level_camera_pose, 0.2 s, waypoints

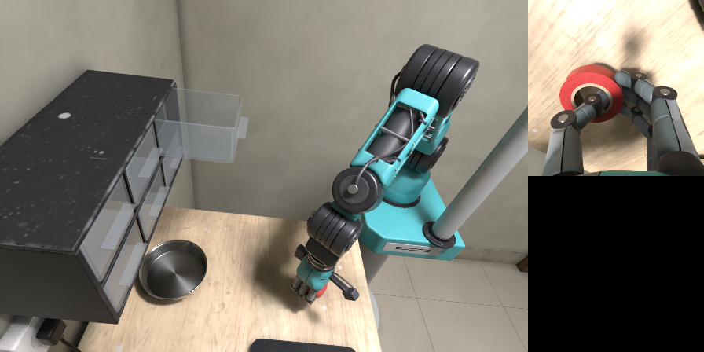R 164 639 319, 0 100 0, -67 -1 -74, 9, tips 0 -12 121, 19 6 123, 0 12 123, -19 7 123. Camera 679, 7 68 73, 100 -10 0
R541660330500600500433499426009t500500500i500500500m500500500r500500500

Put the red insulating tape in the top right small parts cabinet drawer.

R538649331496600498428496430000t500509496i500496498m500494498r500496498
